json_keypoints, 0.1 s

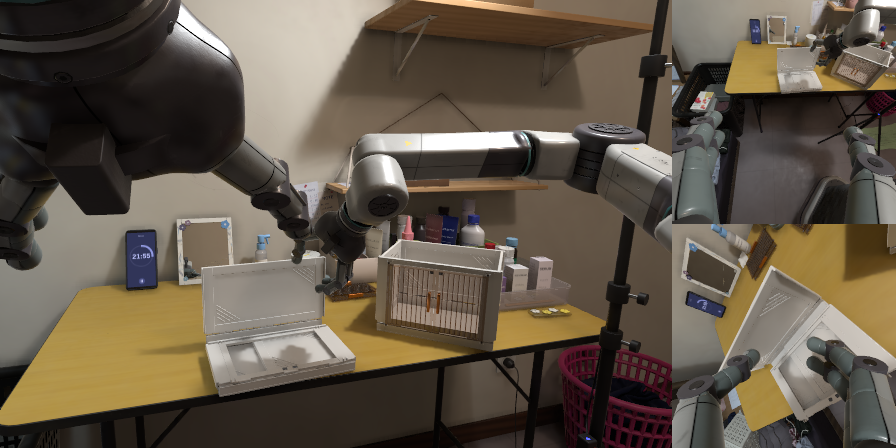R 695 -401 169, 64 -26 -72, -76 -11 -64, 50, tips 0 -35 145, 12 32 147, -12 32 147. L 502 106 364, 49 -65 -59, -79 -61 2, 126, tips 0 75 145, 12 -74 147, -12 -74 147. Camera 304 287 418, 44 -88 -20, -89 -45 2
{"right": {"points": [618.3, -370.1, 255.3, 721.9, -397.5, 190.9, 668.4, -405.4, 146.4], "thumb": [0.0, -34.7, 145.5], "index": [11.5, 32.3, 146.5], "middle": [-11.5, 32.3, 146.5]}, "left": {"points": [443.8, 183.3, 434.8, 444.8, 60.9, 365.8, 560.0, 150.7, 362.8], "thumb": [0.0, 75.2, 145.4], "index": [11.5, -74.1, 146.5], "middle": [-11.5, -74.1, 146.5]}}

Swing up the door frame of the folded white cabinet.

{"right": {"points": [585.6, -391.2, 237.4, 690.6, -408.2, 171.9, 638.6, -426.3, 129.9], "thumb": [0.0, -34.6, 145.4], "index": [11.5, 32.8, 146.7], "middle": [-11.5, 32.7, 146.7]}, "left": {"points": [443.9, 182.9, 434.7, 445.1, 60.5, 365.6, 560.2, 150.5, 362.8]}}
